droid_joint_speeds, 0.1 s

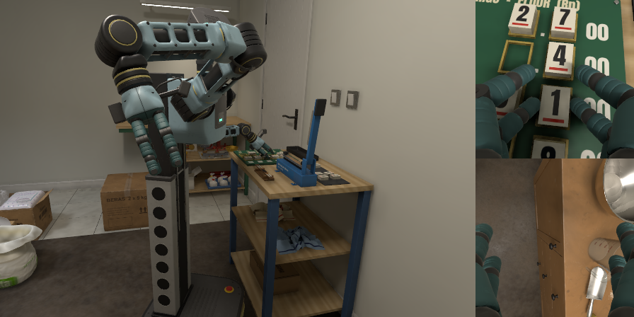R joints 126 25 72 101 -99 -94 -67, 164 -655 320, 40 -14 -91, 38 -88 30, 112, tips 19 -66 131, 19 66 131, -19 66 131, -19 -66 131. L joints -47 7 49 127 38 -48 89, 273 549 42, 62 38 -68, 52 -86 -1, 36, tips 19 27 131, 19 -26 131, -19 -23 130, -19 24 130. Torso joints 719. Base. Camera 369 -1118 468, -16 95 -27, 99 17 2

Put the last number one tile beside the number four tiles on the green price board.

[0.00, 0.00, 0.00, 0.00, 0.00, 0.00, 0.00, 0.00, 0.000, 0.000, 0.000, 0.000, 0.000, 0.000, 0.000, 0.000, 0.000, 0.000, 0.000, 0.000, -0.01, 0.04, 0.08, 0.11, 0.03, -0.13, 0.06, 0.67, 0.000, 0.000, 0.000, 0.000, 0.000, 0.000, 0.000, 0.000, 0.000, 0.000, 0.009, 0.010, 0.000, 0.000, 0.000, 0.00]
